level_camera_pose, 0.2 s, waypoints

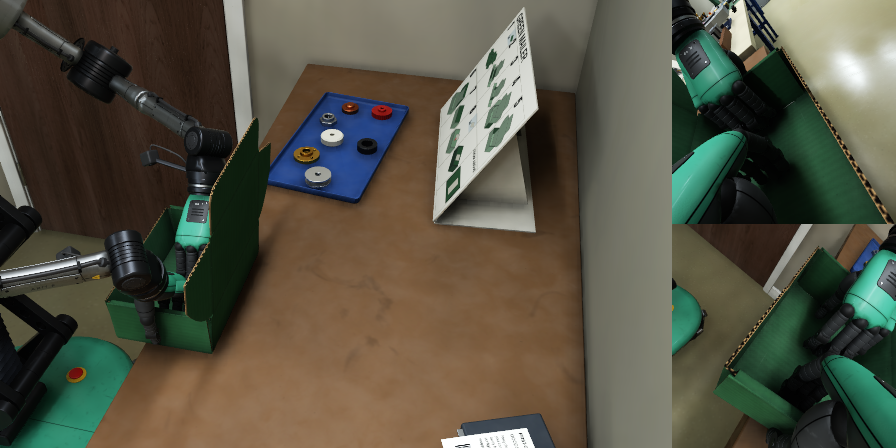R -278 852 772, -5 98 -19, 21 19 96, 26, tips 15 30 123, 21 71 126, 4 72 126, -12 81 121, -28 69 109. L -244 859 920, 0 100 0, 13 0 99, 57, tips 16 -10 124, 21 -82 125, 4 -80 125, -13 -83 121, -27 -85 109. Base. Camera 1656, 0 64 77, 100 0 0
R431713443495598481521519596026t500500500i500500500m500500500r500500500l500500500 L439715480500600500513500599057t500500500i500500500m500500500r500500500l500500500 B500500500

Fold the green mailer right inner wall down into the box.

R431713442497600492521509597009t501509498i500491499m500496499r500499500l500498500 L439718481499600500513500599054t499498500i500500501m500499501r500500501
